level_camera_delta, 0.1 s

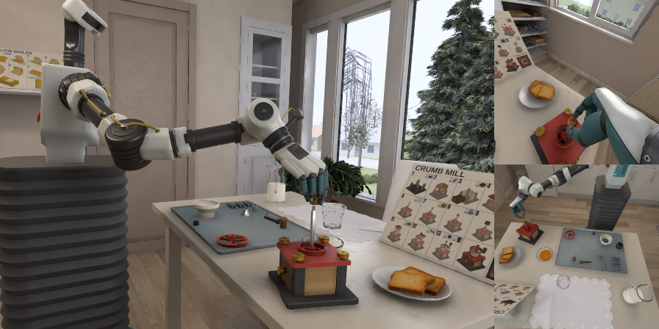R 160 170 772, 25 94 24, 66 2 -76, 9, tips 16 27 124, 16 59 126, 7 44 65, -10 42 58, -21 41 53. Base. Camera 1143, 0 12 99, 100 -3 0

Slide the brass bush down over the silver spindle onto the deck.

R499511501499500498491t500506499i501493498m500500501r500501500l501500500 B500500500
